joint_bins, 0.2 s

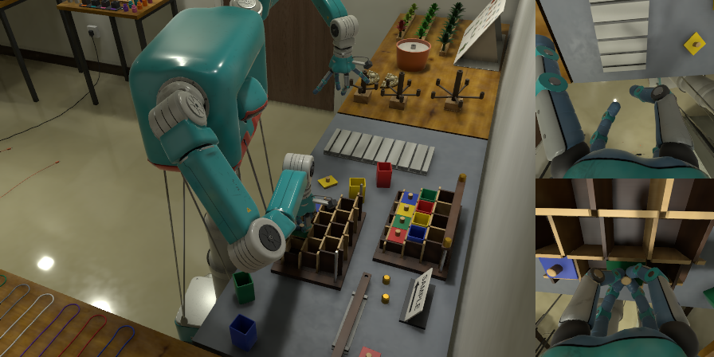R joints 38 37 -72 122 -135 89 49, 270 -128 78, 2 6 -100, -80 -60 -5, 7, tips 0 -9 122, 12 0 123, 0 11 122, -8 0 122. L joints 75 93 -95 129 -94 64 -10, 325 386 229, -1 0 -100, 48 -88 0, 23, tips 0 18 123, 96 0 108, 0 -18 123, -92 0 112. Torso joints 531. Base. Camera 434 -1110 1045, -19 76 -62, 98 21 -5

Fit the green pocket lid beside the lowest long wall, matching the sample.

128 128 127 125 127 126 127 0 128 128 128 128 128 128 128 128 128 128 128 128 128 128 128 128 128 128 128 46 128 128 128 128 128 128 128 128 128 128 128 128 128 128 128 128
